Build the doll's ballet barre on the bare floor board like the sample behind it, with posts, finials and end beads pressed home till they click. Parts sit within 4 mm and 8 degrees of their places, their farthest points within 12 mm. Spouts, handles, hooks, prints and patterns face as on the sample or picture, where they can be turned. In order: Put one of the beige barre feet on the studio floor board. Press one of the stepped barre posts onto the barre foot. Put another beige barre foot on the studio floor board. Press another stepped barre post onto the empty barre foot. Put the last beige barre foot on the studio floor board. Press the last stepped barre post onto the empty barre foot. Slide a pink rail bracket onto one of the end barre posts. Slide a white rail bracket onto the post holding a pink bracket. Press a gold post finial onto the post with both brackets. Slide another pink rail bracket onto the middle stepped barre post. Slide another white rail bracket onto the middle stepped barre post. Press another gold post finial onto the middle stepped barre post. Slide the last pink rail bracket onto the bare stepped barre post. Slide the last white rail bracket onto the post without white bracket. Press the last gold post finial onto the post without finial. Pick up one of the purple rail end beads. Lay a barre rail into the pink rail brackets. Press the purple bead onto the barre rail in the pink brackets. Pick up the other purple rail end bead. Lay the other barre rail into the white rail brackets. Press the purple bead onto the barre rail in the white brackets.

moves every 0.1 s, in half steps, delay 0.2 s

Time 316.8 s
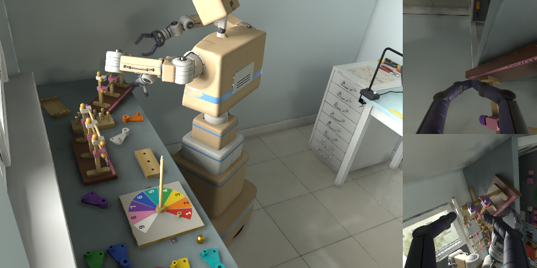C536 R435706732420538453548587487050t500466646i500533647e545669782 L434750705462564567413500451000t500510642i500499642e426675619

Lt500503502i500496503
Lt500486495i500518490
Lt500472486i500536474
Lt500469481i500540465
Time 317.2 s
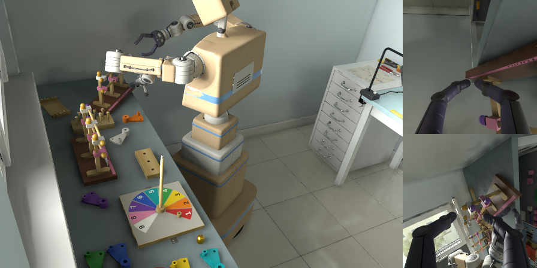C536 R435706732420538453548587487050t500466646i500533647e545669782 L434750705462564567413500451007t500516644i500493645e426675619

Lt500476485i500532473
Lt500483490i500525482
Lt500489494i500518489
Lt500496498i500509495
Lt500502500i500500501
Lt500506502i500493503
Lt500506502
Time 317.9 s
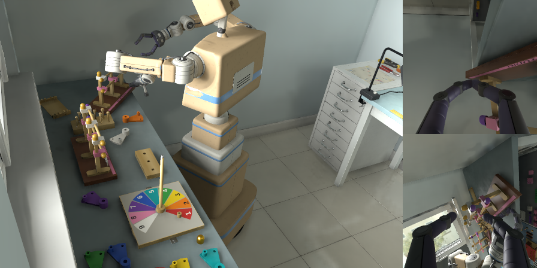C536 R435706732420538453548587487050t500466646i500533647e545669782 L434750705462564567413500451000t500511642i500499642e426675619

Lt500504501i500495502
Lt500487494i500517489
Lt500473486i500535474
Lt500469481i500539466
